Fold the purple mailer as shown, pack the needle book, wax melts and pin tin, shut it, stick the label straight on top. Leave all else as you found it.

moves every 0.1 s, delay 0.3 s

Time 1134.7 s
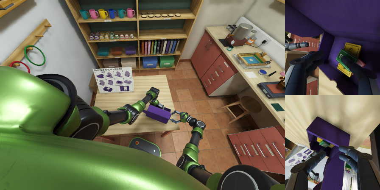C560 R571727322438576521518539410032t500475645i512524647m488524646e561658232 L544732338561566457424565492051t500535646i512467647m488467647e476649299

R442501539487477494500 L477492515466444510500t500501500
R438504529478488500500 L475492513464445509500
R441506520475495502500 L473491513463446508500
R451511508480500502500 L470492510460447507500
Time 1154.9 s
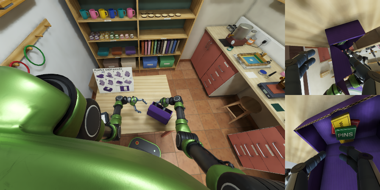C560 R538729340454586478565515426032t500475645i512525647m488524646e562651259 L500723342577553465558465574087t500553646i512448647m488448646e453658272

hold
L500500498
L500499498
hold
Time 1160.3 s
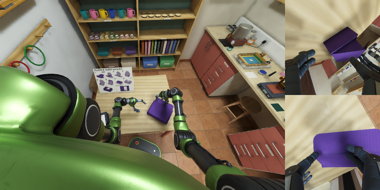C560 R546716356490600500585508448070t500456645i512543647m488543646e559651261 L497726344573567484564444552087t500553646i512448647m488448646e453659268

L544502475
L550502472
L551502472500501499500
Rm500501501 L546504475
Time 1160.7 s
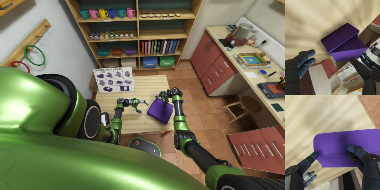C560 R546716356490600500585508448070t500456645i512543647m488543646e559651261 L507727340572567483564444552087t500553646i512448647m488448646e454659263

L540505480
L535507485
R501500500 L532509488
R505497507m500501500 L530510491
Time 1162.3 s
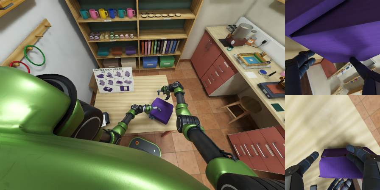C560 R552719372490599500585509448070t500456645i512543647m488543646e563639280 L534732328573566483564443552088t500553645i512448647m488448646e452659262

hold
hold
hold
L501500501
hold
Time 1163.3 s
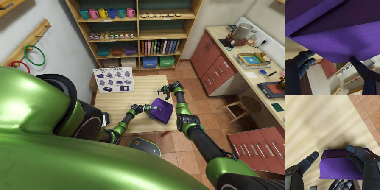C560 R552720373490599500585509448070t500456645i512543647m488543646e563638282 L535732329573566483564443552088t500553645i512448647m488448646e452659263

R495524490 Lt500499500
R493525488
R491522484
R489516481
R486508477m500499501
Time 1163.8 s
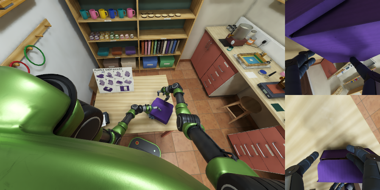C560 R551724371490599500585509448070t500456645i512543647m488543646e563637283 L535732329573566483564443552088t500553645i512448647m488448646e453659263

R485500474
R485495474
R487493476
R491494483
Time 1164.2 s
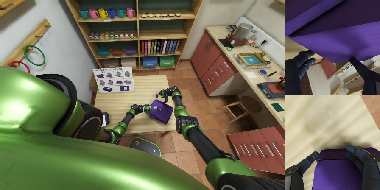C560 R548730367490600500585509449071t500456645i512543647m488544646e561640278 L534732328573566483564443551088t500553645i512448647m488448646e452659262

Lt500501500
Rm500500499
hold
Li500501500
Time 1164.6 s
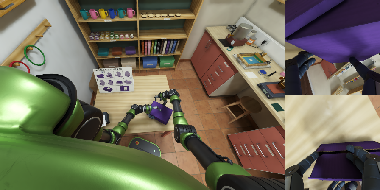C560 R545728360490600501585509449070t500456645i512543647m488543647e559647269 L534732329573566483564443552087t500552645i512448647m488448646e453659263

R499499498
hold
R497500498 L500502500
R496501498500499500500 L500505500t500502501
R497502499 L501507500
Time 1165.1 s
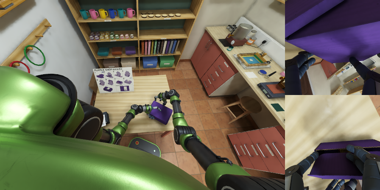C560 R544728359490600501585509449070t500456645i512543647m488543646e559647268 L534732328573566483564443552087t500552645i512448647m488448646e452659263

R499503501 L501509500
R501504502 L501510500
R503503503 L501510500500500501500t500497500i500503500m500503500
R504502506 L501510499t500490500i500508500m500508500
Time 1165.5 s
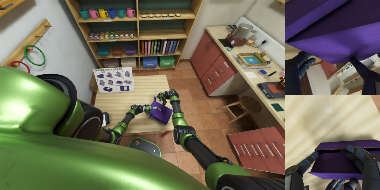C560 R543729359490600501586509450071t500456645i512543647m488544646e559647268 L534733329573566483564443552089t500554646i512448647m488448646e453659263

R506500509m500499500 L501510499t500481500i500513500m500513500
R509496514 L501511499t500479499i500516500m500513500
R512492518 L501511499t500489500i500508501m500505500
R512488521 L501511499t500490499i500511500m500508500
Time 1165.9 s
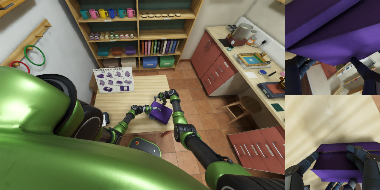C560 R545730362490600500586509450070t500456645i512543647m488543646e559645272 L534736329573566483564443552081t500551646i512450646m488455646e454659265

R512486520 L500511499i500509499
R511484516 L500512499t500495500i500507500m500505500
R509484512 L500511499
R505488507 L500509498t500498500i500501500
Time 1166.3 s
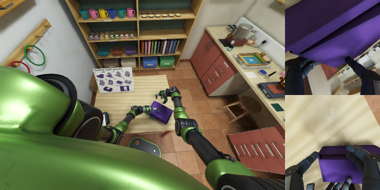C560 R548728367490599500586509449070t500456645i512543647m488543646e561641277 L535739329573566483564443552062t500540645i512459647m488463647e455659267

Lt500498500i500501500m500499500
R501497501 L501506499t500498500
Lm500498500
Lt500497500
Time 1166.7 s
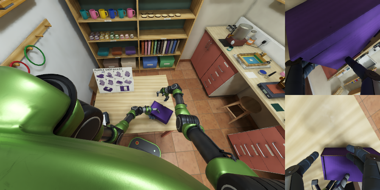C560 R550724371490600500586509449070t500456645i512543647m488543646e562638282 L535741329573566483563442552059t500541645i512463646m488466647e456659269

Li500499500
hold
L501504499
hold
Lm500499500
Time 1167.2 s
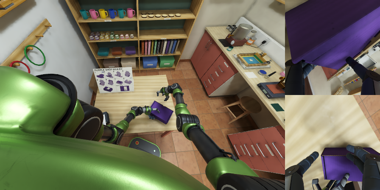C560 R551723371490600500586509449070t500456645i512543647m488543646e562638282 L535742329574565483563442551062t500543645i512462646m488465646e456659270

R500500500
Li500501500
Lt500497500
R501500500
hold
Lt500497501
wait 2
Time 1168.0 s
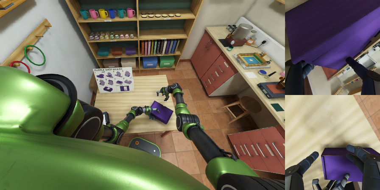C560 R551724372490600500586509449070t500456645i512543647m488543646e562637283 L535742329574565483563442551062t500543645i512462646m488464646e456659270

R500499499 L498494495t500492500i500504500m500504500
L495483492
L488472490i500504500
L482463491500500501500t500493500i500504500m500504500
L476459492502502503500t500493499i500506499m500505499
L477465494504503504500t500496500i500504500m500504500
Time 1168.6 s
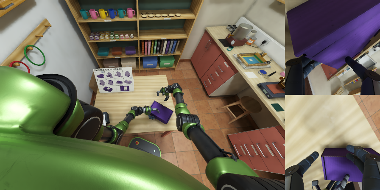C560 R551724371490600500586509449070t500456645i512543647m488543646e562637282 L534740328573566483564443551056t500539645i512465646m488466646e455659267

L485477497t500496500i500504500m500504500
L493489499502501502500t500497501i500504501
Lt500493499i500505499m500505499
Lt500500501i500500501m500500501
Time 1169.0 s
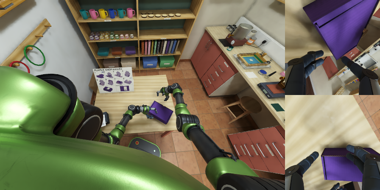C560 R550723371490600500586509449070t500456645i512543647m488543646e562638282 L527729326571568483566444550043t500531645i512470646m488471646e450658255

Lt500495499i500504499m500504499
Lt500501501i500500501m500499501
L499499498
L498497498501500501500
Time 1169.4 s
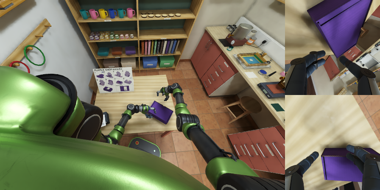C560 R550724371490600500586509449070t500456645i512543647m488543646e562638282 L525726325570570484567444548036t500527645i512473646m488474646e449658253

L495496498504503505500
L492498497513510515500
L488502495523517525500
L484505493530523533500
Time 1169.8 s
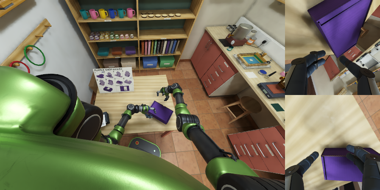C560 R550724371490600500586509449070t500456645i512543647m488543646e562638282 L525726325569570484568444548036t500527646i512474647m488474647e449658253

L480505493534526538500
L477503494535528539500
L474501495536529540500
L471499496536529540500
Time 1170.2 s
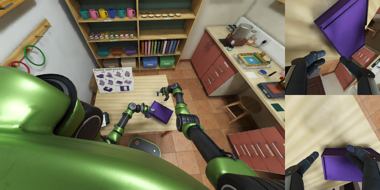C560 R550724371490600500586509449070t500456645i512543647m488543646e562638282 L521727324550586490585454526036t500527646i512474647m488474647e447657250

L467497496537530540500
L465494496536530539500
R500499499 L463493496536531539500
L463491495534531540500
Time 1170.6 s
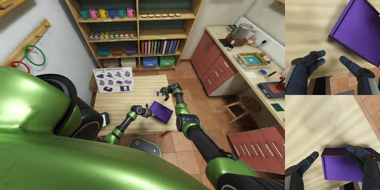C560 R550724371490600500586509449070t500456645i512543647m488543646e562638282 L513728323509598518599493485036t500527646i512474647m488474647e440656247

L463490495534532541500
L463489494533531541500
L463488494534530541500
L465486494534528540500
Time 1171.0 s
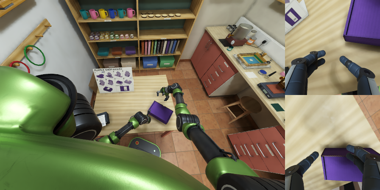C560 R550723371490600500586509449070t500456645i512543647m488543646e562637282 L499726322480577561576551460036t500527646i512474647m488474647e427653248

L468486494533525538500
L474487495529521531500
L481489496523515523500
L489493497514509513500
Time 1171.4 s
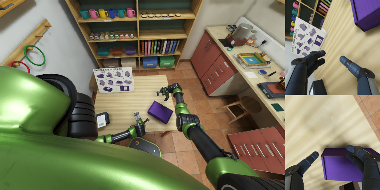C560 R551723372490600500586509449070t500456645i512543647m488543646e562637282 L488723321478544587536587465036t500527646i512474647m488474647e418651253

hold
hold
L500499498501500501500
hold
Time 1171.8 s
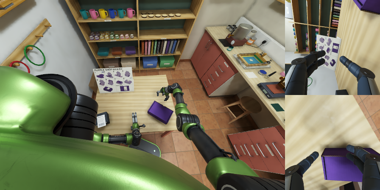C560 R551724371490600500586509449070t500456645i512543647m488543646e563637282 L481718320488512599502599488036t500527646i512474647m488474647e414650262

hold
hold
hold
hold
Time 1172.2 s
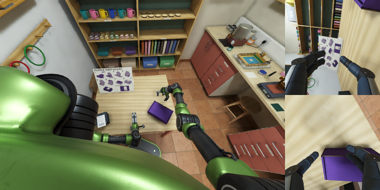C560 R551724371490600500586509449070t500456645i512543647m488543646e562637282 L481718320489511599501599489036t500527646i512474647m488474647e414650263

hold
L500499498
R500498498
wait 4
B500500504
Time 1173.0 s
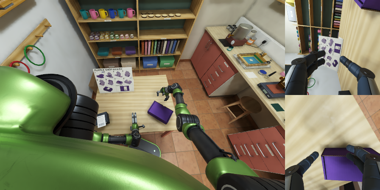C560 R551723371490600500586509449070t500456645i512543647m488543646e562638282 L481718320489511599501599489036t500527646i512474647m488474647e414650263

B500502513
B499503526
L499500499 B498504538
R499499499 B498505548
B498507557
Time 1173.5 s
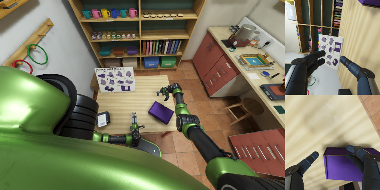C560 R550723371490599500586509449070t500456645i512543647m488543646e562638281 L480718320489511599501599489036t500527646i512474647m488474647e413650264

B498508565
B497508571
B497508575
B497508576
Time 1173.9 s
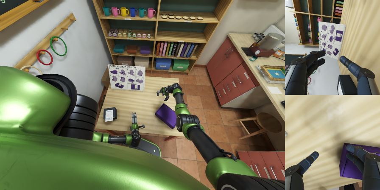C560 R550723371490599500586509449070t500456645i512543647m488543646e564638280 L481718320489511599501599489036t500527646i512474647m488474647e415650265

B497508575
B497508573
B497508568
B498507561
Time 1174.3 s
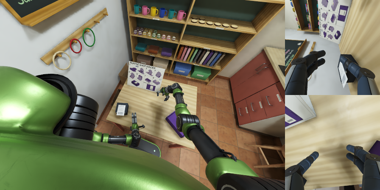C560 R551723371490600500586509449070t500456645i512543647m488543646e565638280 L481718320489511599501599489036t500527646i512474647m488474647e415650265

B498506553
B498505544
B499504532
B500502520
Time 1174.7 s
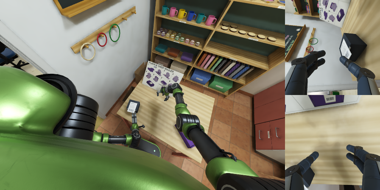C560 R551723371490600500586508449070t500456645i512543647m488543646e564638281 L481718320489511599501599489036t500527646i512474647m488474647e415650264

B500501509
hold
hold
hold
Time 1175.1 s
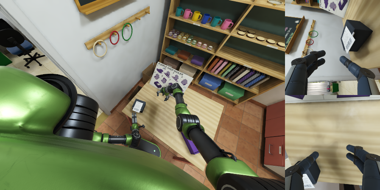C560 R551723371490600500586508449070t500456645i512543647m488543646e563638282 L481718320489511599501599489036t500527646i512474647m488474647e414650263

hold
hold
L501509504
L502520510
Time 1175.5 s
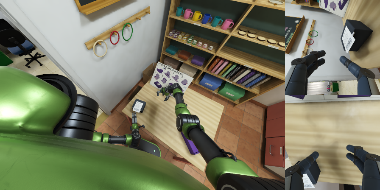C560 R551723371490600500586509449070t500456645i512543647m488543646e562638282 L481718320489511599501599489036t500527646i512474647m488474647e413650263

L504529515
L504534517500501500500
L504534517
L503533517
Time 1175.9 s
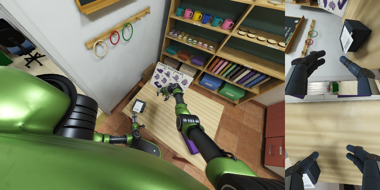C560 R551723371490600500586509449070t500456645i512543647m488543646e563638282 L481722322488511599501599489036t500527646i512474647m488474647e415650261

L503526516
L503517516
L503510517
L502505518
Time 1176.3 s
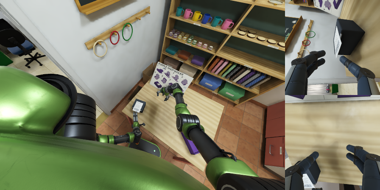C560 R551723371490600500586509449070t500456645i512543647m488543646e562638282 L482734329489510599501599490036t500527646i512474647m488474647e426654257

L502502518
L502501517
L501501512
hold
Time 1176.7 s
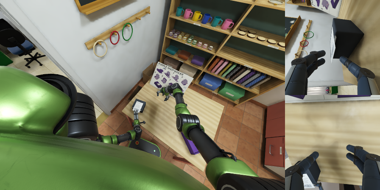C560 R551723371490600500586509449070t500456645i512543647m488543646e562638282 L483736335489511599501599489036t500527646i512474647m488474647e431655254

hold
hold
hold
L500498499t500495500i500505500m500505500
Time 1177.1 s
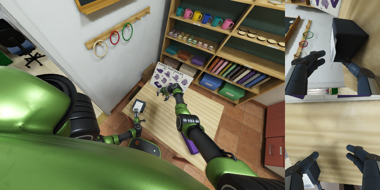C560 R551723371490600500586509449070t500456645i512543647m488543646e562638282 L483737338489511599501599489036t500527646i512474647m488474647e433656253

L500497499i500506500m500506500
Lt500495500i500506500
Lt500495500i500506500m500506500
Lt500495500i500506500m500506500
Lt500495500i500506500m500506500
Lt500494500i500506500m500506500
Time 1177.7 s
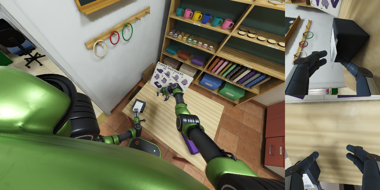C560 R551723371490600500586509449070t500456645i512543647m488543646e562638282 L483736338490511599501599489027t500522646i512479647m488479647e433656253

Lt500495500i500506500m500506500
Lt500495500i500506500m500506500
Lt500494500i500506500m500506500
Lt500495500i500506500m500506500
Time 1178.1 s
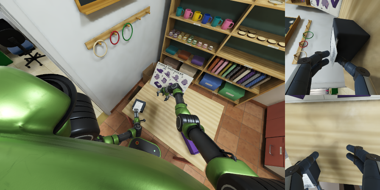C560 R551723371490600500586509449070t500456645i512543647m488543646e562638282 L483736338489511599501599489014t500517646i512485647m488485647e432656253

Lt500494500i500506500m500506500
Lt500498499i500502499m500502499
L500498498t500494497i500505497m500506497
L499494495t500489494i500509495m500509495
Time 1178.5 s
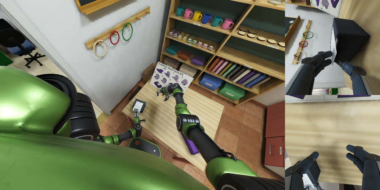C560 R551723371490600500586509449070t500456645i512543647m488543646e562638282 L483736338489511599501599489001t500510646i512492647m488492647e432656253

L497489491t500487493i500510495m500510495
L496483489498500501500i500509496
L496477489495500502500t500488495
L498470492491500504500t500489495
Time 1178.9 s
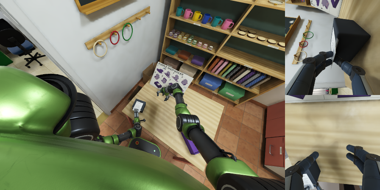C560 R551723371490600500586509449070t500456645i512543647m488543646e562638282 L483736338490511599501599489000t500509645i512494646m488494647e432655253

L498465494488500505500
L499464496487500505500i500510496
L500468497489500504500
L500478497492500503500
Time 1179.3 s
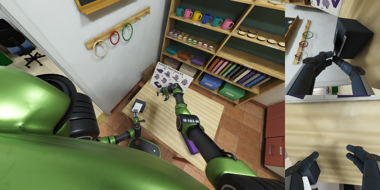C560 R551723371490600500586509449070t500456645i512543647m488543646e562638282 L482729335489515598499599484000t500507645i512494646m488494646e426653251

hold
hold
hold
hold
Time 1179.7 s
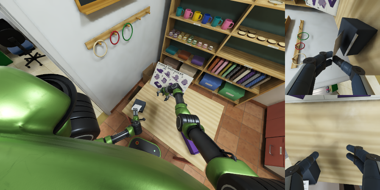C560 R551723371490600500586509449070t500456645i512543647m488543646e562638282 L482720334488528595495596472000t500507645i512495646m488494646e422651246

hold
hold
R500496489502499502500t500504500i500496500m500496500 L501488499500501501500
R499493479505498504500t500505500i500495500m500495500 L502477500499503502500
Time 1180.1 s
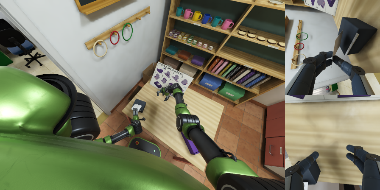C560 R551723371490600500586509449070t500456645i512543647m488543646e562638282 L482719334488529595494595470000t500507645i512495646m488494646e421651246

R499491469507496505500t500505500i500495500m500495500 L508473503496509506500
R498490464508496506500t500505500i500495500m500495500 L515475507492517511500
R498489462508495507500t500505500i500495500m500495500 L523480511486528518500
R498489462508495507500t500505500i500495500m500495500 L530482515482538524500
